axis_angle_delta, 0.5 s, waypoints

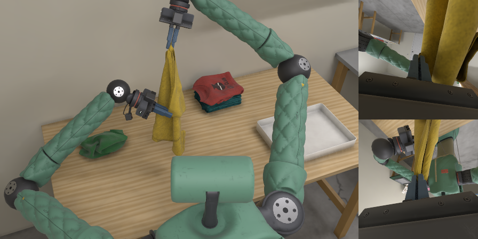R 664 -109 625, -40 40 -82, -37 -89 -26, 3. L 607 -78 366, -43 -79 -44, 88 -47 0, 3. Base. Camera -458 276 1389, 68 -25 -68, -35 -94 -1

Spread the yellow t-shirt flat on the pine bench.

right position: 0.0 0.0 0.0; gripper: 0.0
left position: 0.0 0.0 0.0; rotation: -0.48 -0.88 0.03 0.1; gripper: 0.0
base: 0.0 0.0 0.0
